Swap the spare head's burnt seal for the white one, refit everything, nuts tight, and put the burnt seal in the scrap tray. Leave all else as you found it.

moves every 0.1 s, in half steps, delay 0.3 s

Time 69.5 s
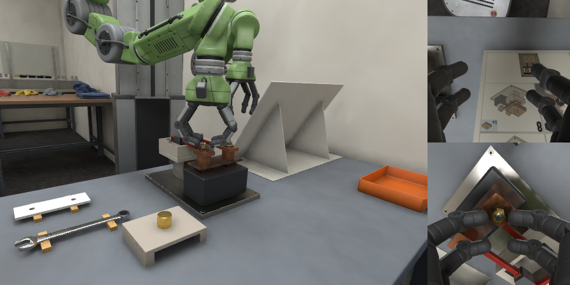C514 R497537387500600500402500521019t519482630i518518631m482517630r482483631e436484432 L519525457500600500577500564072t518544646i518456647m482456647r482544647e488489522

R506500485500616500500
R504500483500616500500
R500498484500616500500
R496498484500616500500
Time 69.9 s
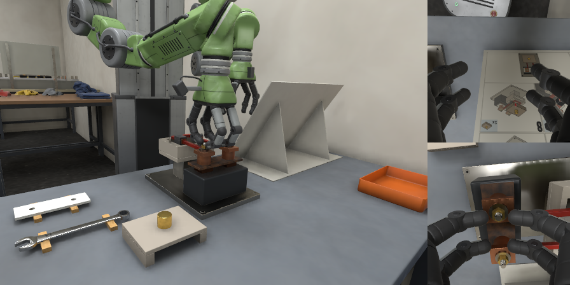C514 R500537385500600500450500586019t519482630i518518631m482517630r482483631e439486430 L519525457500600500577500564072t518544646i518456647m482456647r482544647e488489522

R492498485500616500500
R488500486500616500500
R486498488500616500500
R485498492500616500500
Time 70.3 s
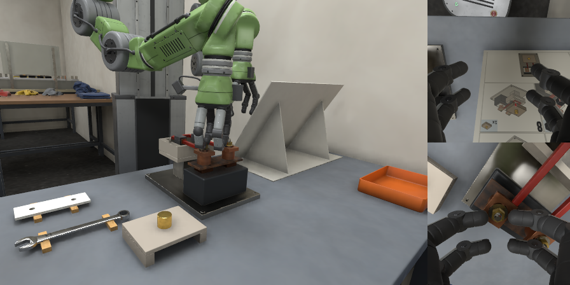C514 R501537381500600500530500595019t519482630i518518631m482517630r482483631e441489428 L519525457500600500577500564072t518544646i518456647m482456647r482544647e488489522

R481498497500616500500
R480500499500616500500
R480500501500614500500
R482498504500614500500
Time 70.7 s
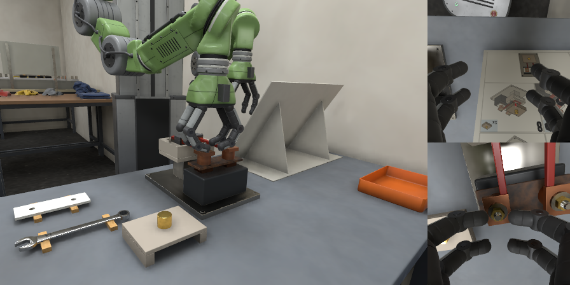C514 R499537378500600500591500543019t519482630i518518631m482517630r482483631e441491426 L519525457500600500577500564072t518544646i518456647m482456647r482544647e488489522

R483498510500616500500
R486500512500608500500
R489500508500570500500
R497498505500528500500
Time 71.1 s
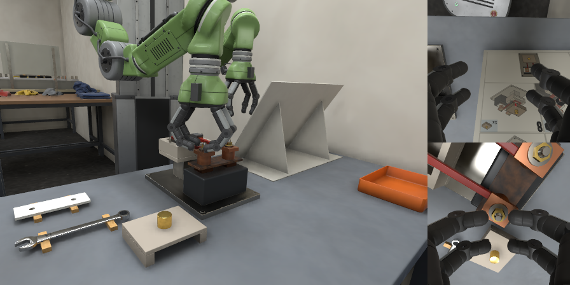C514 R495537378500600500593500462019t519482630i518518631m482517630r482483631e439494427 L519525457500600500577500564072t518544646i518456647m482456647r482544647e488489522

hold
hold
R498500500t500503500i500497500m500497500r500503500
Rt500505500i500495500m500495500r500505500
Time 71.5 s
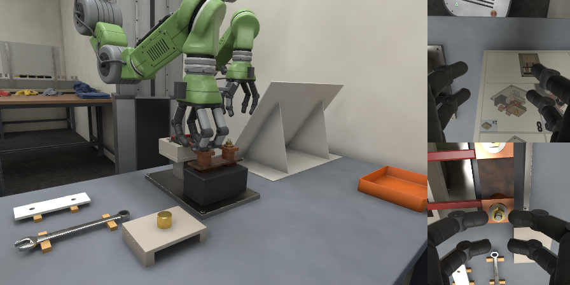C514 R493537379500600500561500421019t519482630i518518631m482517630r482483631e438496428 L519525457500600500577500564072t518544646i518456647m482456647r482544647e488489522

Ri500495500
Rt500504500i500495500m500495500r500505500
Rt500503500i500496500m500496500
Rt500499500i500498499m500498499r500502499
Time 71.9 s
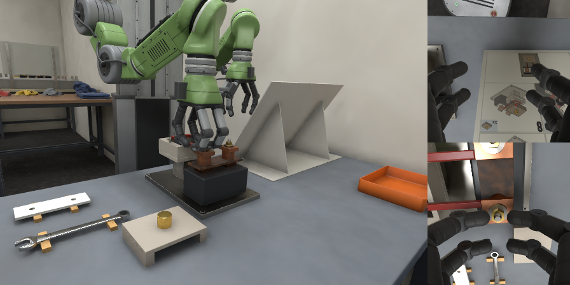C514 R493537379500600500561500421015t519485630i518516631m482515631r482485631e438496428 L519525457500600500577500564072t518544646i518456647m482456647r482544647e488489522

Rt500501498i500496497m500497497r500504497
hold
R498500502500498500500t500503498i500494497m500496498r500504498
R498500500500490500500t500503499i500495498
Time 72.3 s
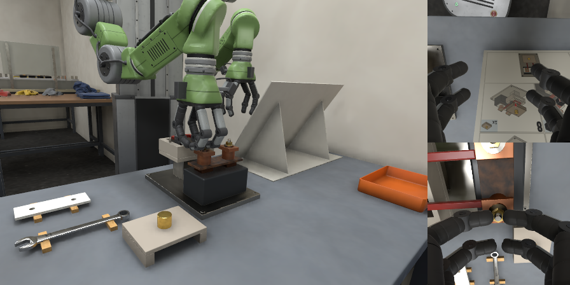C514 R493537379500600500562500421009t519487631i518512631m482510630r482490630e438496428 L519525457500600500577500564072t518544646i518456647m482456647r482544647e488489522

R500500498500476500500
R505500495500438500500i500494497m500498499r500502499
R511500492500402500500t500504499i500492497m500497499r500504499
R513500494500384500500t500505498i500491496m500496498
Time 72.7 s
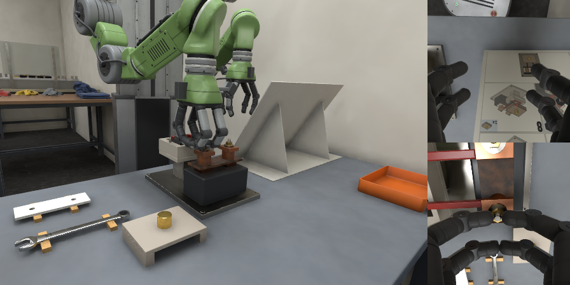C514 R493537379500600500564500423008t519487629i518511630m482507628r482493628e438496428 L519525457500600500577500564072t518544646i518456647m482456647r482544647e488489522

R516500498498382500500m500495498r500505498
R516500502498380500500
R515500504500380500500
R515502508500380500500
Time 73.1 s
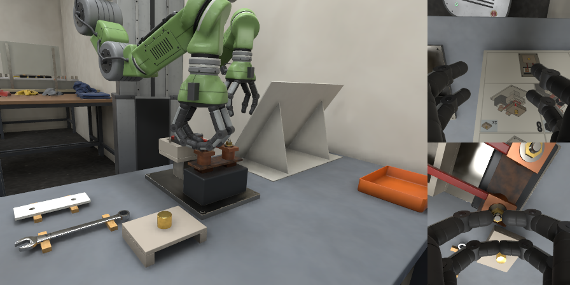C514 R495537378500600500596500472008t519488630i518511630m482507628r482494628e440494427 L519525457500600500577500564072t518544646i518456647m482456647r482544647e488489522

R512502511500380500500
R510500515500380498500
R506502515500380498500
R502502518500380500500
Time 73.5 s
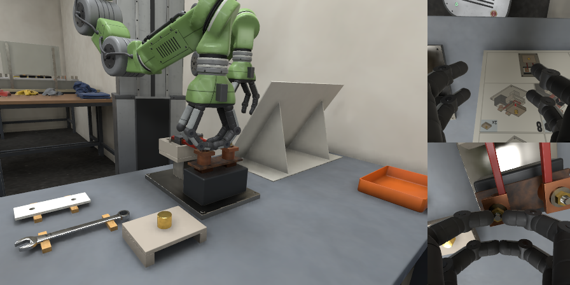C514 R499537379499600500584500554007t519488630i518511630m482506628r482494628e442491426 L519525457500600500577500564072t518544646i518456647m482456647r482544647e488489522

R500502518500380500500
R497502519500378500500
R492500517500380498500
R488502516500380498500
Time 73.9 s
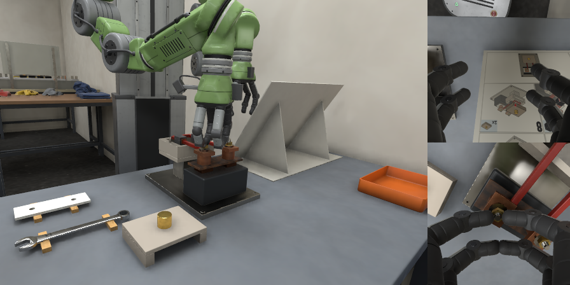C514 R501537382500600500514500599007t519488630i518511630m482506628r482494628e441489428 L519525457500600500577500564072t518544646i518456647m482456647r482544647e488489522

R486502512500380500500
R483502510500378500500
R483502506500380500500
R482502502500380500500
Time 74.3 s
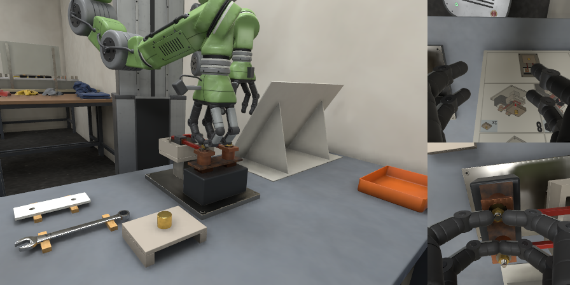C514 R500537385500600500435500576007t519488630i518511630m482506628r482494628e439487431 L519525457500600500577500564072t518544646i518456647m482456647r482544647e488489522

R482500499500380500500
R481500495502380500500
R483502492500380502500
R486502488500380502500
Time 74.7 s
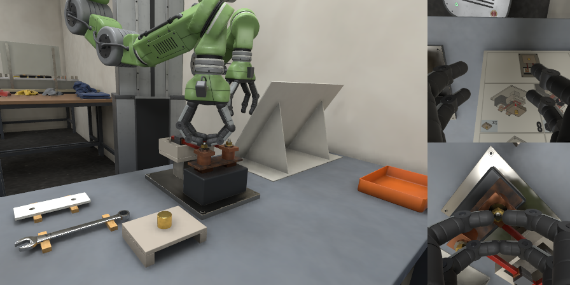C514 R496537387500600499400500499007t519488630i518511630m482506628r482494628e436485433 L519525457500600500577500564072t518544646i518456647m482456647r482544647e488489522

R488500488500388500500
R493502491500428500500
R497502496500470500500
hold
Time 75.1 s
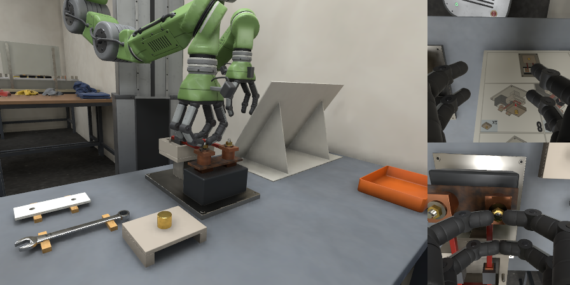C514 R493536385500600499435499424007t519488630i518511630m482506628r482494628e434481433 L519525457500600500577500564072t518544646i518456647m482456647r482544647e488489522

hold
Rt500504498i500493496m500497498r500503498
Rt500501500i500497499m500499500r500501500
Rt500499500i500501500m500501500r500499500
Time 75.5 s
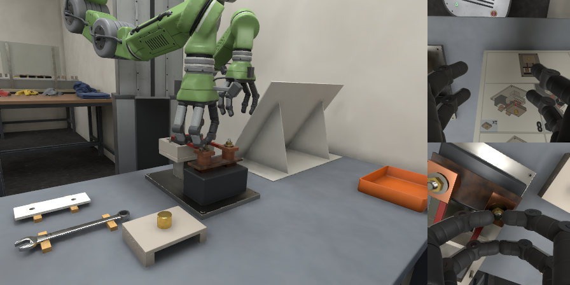C514 R492536384500600500463500407007t519488630i518511630m482506628r482494628e433480433 L519525457500600500577500564072t518544646i518456647m482456647r482544647e488489522

Rt500498500
Rt500497500i500503500m500502500r500498500
Rt500497500i500503500m500503500r500497500e500480500 Le500502500
Rt500495500i500506500m500507500r500493500
R498498502t500497500i500504500m500507501r500492501
Rm500506501r500493501
Rm500504502r500495502
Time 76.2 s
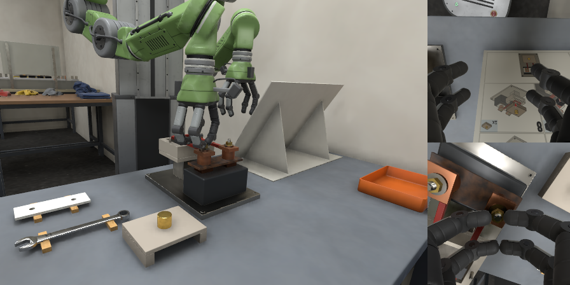C514 R492537384500600500463500407012t519485630i518514630m482509628r482492629e433479433 L519525457500600500577500564072t518544646i518456647m482456647r482544647e488489522

R498498502500506500500
R501498506500530500500m500502501
R503498510500558500500
R508498511500586500500
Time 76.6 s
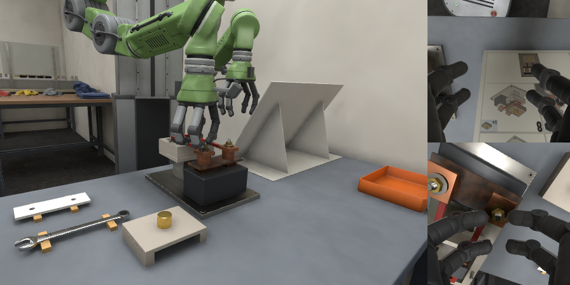C514 R492537384500600500463500407019t519482630i518517630m482516629r482484630e433478433 L519525457500600500577500564072t518544646i518456647m482456647r482544647e488489522

R512500511500606500500
R514500510500614500500
R515498508500616500500
R517500504500616500500
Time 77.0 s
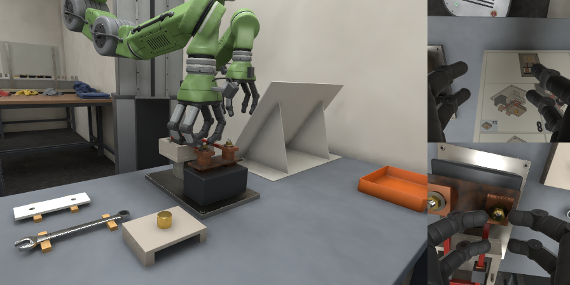C514 R493537385500600500431500427019t519482630i518517630m482517630r482483631e433479434 L519525457500600500577500564072t518544646i518456647m482456647r482544647e488489522

R516500500500616500500
R516498496500616500500
R515498494500616498500
R513498490500614498500
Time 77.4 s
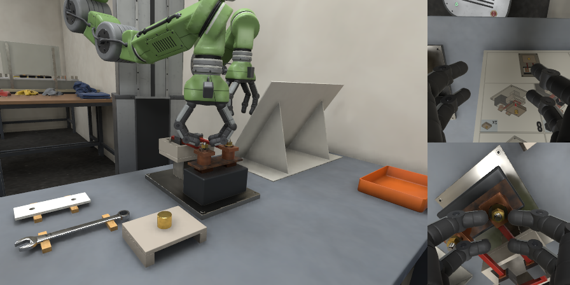C514 R496537387500600500400500501019t519482630i518517630m482518630r482483631e436483433 L519525457500600500577500564072t518544646i518456647m482456647r482544647e488489522

R508498487500614500500
R506498485500616500500
R502500486500616500500
R500500484500616500500
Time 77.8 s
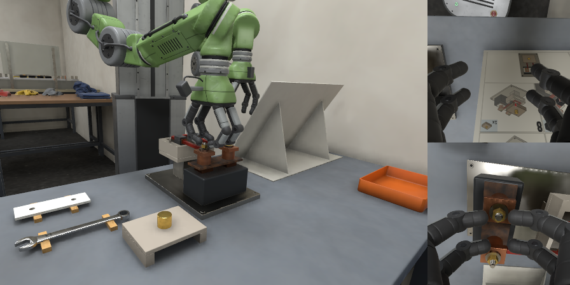C514 R500537385500600500433500574019t519482630i518517630m482518630r482483631e439485431 L519525457500600500577500564072t518544646i518456647m482456647r482544647e488489522

R496500482500616500500
R492498485500616500500
R488498488500616500500
R486498490500616500500
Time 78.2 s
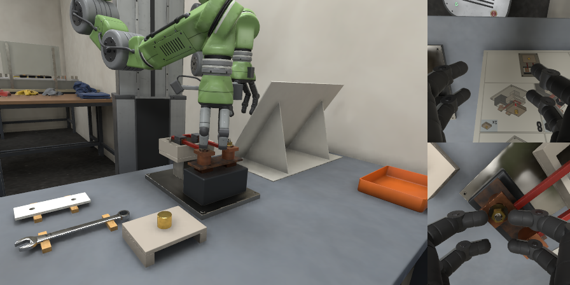C514 R501537382500600500509500600019t519482630i518517630m482518630r482483631e441488428 L519525457500600500577500564072t518544646i518456647m482456647r482544647e488489522

R484498490498616500500
R481500495500614500500
R480500499500616500500
R482498502500616500500
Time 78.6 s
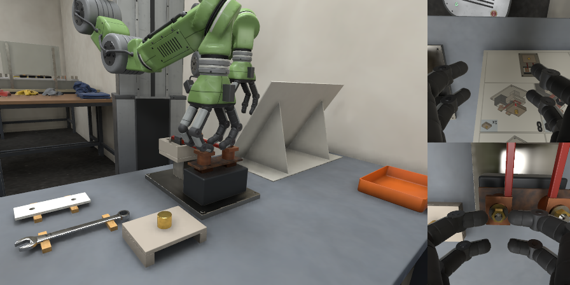C514 R499537379500600500580500560019t519482630i518517630m482518630r482483631e441490427 L519525457500600500577500564072t518544646i518456647m482456647r482544647e488489522

R483498506500616500500
R483498508500616500500
R483500510500608500500
R489500510500570500500
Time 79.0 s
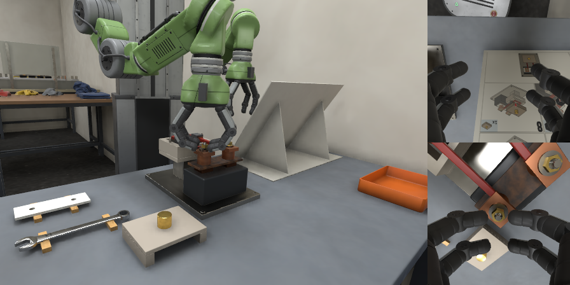C514 R496537378500600500598500482019t519482630i518517630m482518630r482483631e439493427 L519525457500600500577500564072t518544646i518456647m482456647r482544647e488489522

R495500505
R498500502500504500500
hold
hold
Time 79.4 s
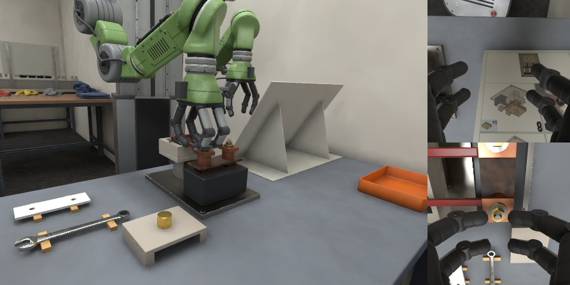C514 R493537379500600500563500422019t519482630i518517630m482518630r482483631e438496428 L519525457500600500577500564072t518544646i518456647m482456647r482544647e488489522

Rt500503501i500497500m500497500r500503500
Rt500505501i500495500m500495500r500505500
Rr500505500
Rt500504500i500495500m500495500r500505500
Rt500504500i500496500m500496500r500504500
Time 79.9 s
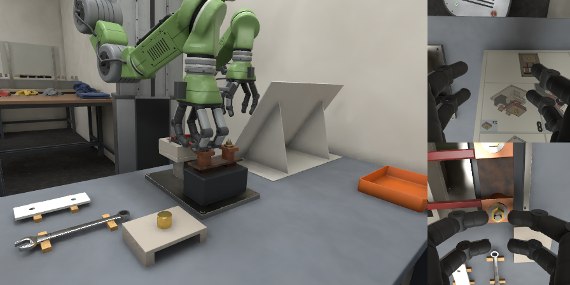C514 R493537379500600500561500421017t519483631i518516630m482516630r482484631e438496428 L519525457500600500577500564072t518544646i518456647m482456647r482544647e488489522

Rt500500499i500499499m500499499r500502499
Rt500501497i500496497m500497497r500503497
Rr500503497
R500498502500498500500t500503498i500494498m500496498r500504498
